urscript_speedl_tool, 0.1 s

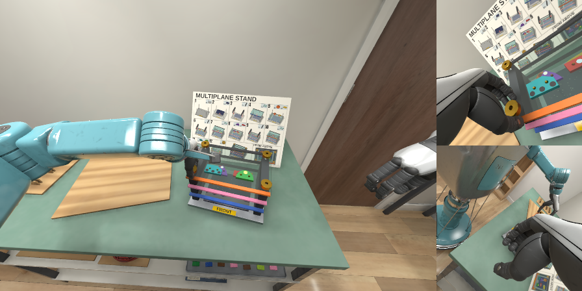R 368 278 189, 0 100 0, -100 0 -7, 35, tips 15 22 125, 24 72 126, 6 72 126. L -79 342 305, 0 100 0, 4 0 -100, 30, tips 15 -24 125, 24 -69 125, 6 -70 125. Base. Head 4 39. Camera 507, 0 63 77, 100 0 0

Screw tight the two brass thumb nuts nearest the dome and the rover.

speedl(in_tool([-0.098, 0.192, 0.031, 0.01, 0.01, -1.02]), a=5) # right
rq_move(162) # right
set_thumb([0.000, 0.000, 0.000]) # right
set_index([0.000, 0.000, 0.000]) # right
set_middle([0.000, 0.000, 0.000]) # right
speedl(in_tool([0.003, 0.004, 0.007, -0.02, 0.02, -1.69]), a=5) # left
rq_move(175) # left
set_thumb([0.000, 0.000, 0.000]) # left
set_index([0.000, 0.000, 0.000]) # left
set_middle([0.000, 0.000, 0.000]) # left
set_base([0.000, 0.000, 0.00])
set_head([0.00, 0.00])
